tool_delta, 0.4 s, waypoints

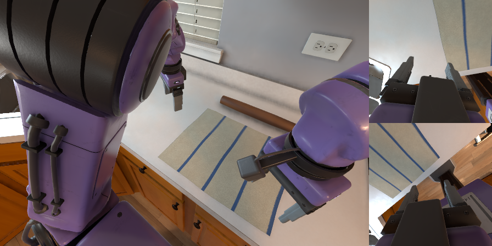R 166 312 118, 0 100 0, 39 0 -92, 68. L -42 352 470, 0 99 12, 40 11 -91, 84. Base. Camera 508, 0 71 70, 100 0 0

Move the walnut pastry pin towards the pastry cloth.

R526522535500500545490 L620537539509509544495 B500500500
